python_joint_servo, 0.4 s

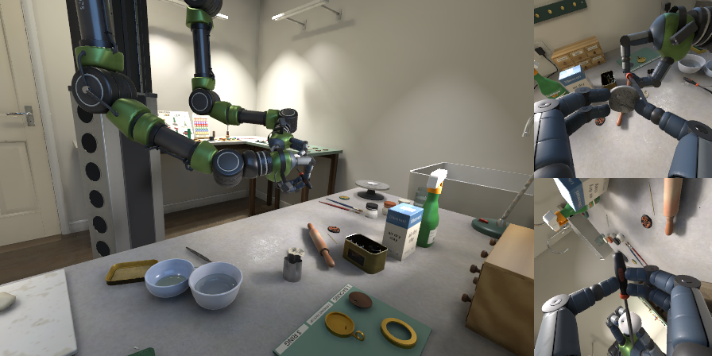R joints -8 -5 73 138 -39 67, 549 -16 182, 53 72 -45, -65 1 -76, 6, tips 0 -12 128, 12 11 130, -12 10 130. L joints 5 -5 92 60 -97 -3, 498 59 222, 58 -70 -42, -81 -52 -27, 29, tips 0 23 128, 12 -23 131, -12 -23 130. Torso joints 775. Base. Camera 642 -701 360, -28 93 -25, 95 30 5
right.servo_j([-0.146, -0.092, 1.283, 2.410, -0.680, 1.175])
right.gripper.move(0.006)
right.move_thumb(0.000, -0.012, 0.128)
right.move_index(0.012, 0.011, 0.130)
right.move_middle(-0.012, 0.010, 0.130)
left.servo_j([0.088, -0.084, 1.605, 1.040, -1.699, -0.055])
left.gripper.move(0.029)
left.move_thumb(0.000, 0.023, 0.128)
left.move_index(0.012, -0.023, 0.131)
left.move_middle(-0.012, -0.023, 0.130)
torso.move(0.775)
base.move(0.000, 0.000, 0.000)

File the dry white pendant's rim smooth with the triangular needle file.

right.servo_j([-0.064, -0.043, 1.199, 2.341, -0.756, 1.222])
right.gripper.move(0.000)
right.move_thumb(0.000, -0.003, 0.123)
right.move_index(0.012, 0.002, 0.125)
right.move_middle(-0.012, 0.004, 0.127)
left.servo_j([0.087, -0.082, 1.602, 1.040, -1.698, -0.055])
left.gripper.move(0.014)
left.move_thumb(0.000, 0.012, 0.123)
left.move_index(0.012, -0.013, 0.127)
left.move_middle(-0.012, -0.013, 0.126)
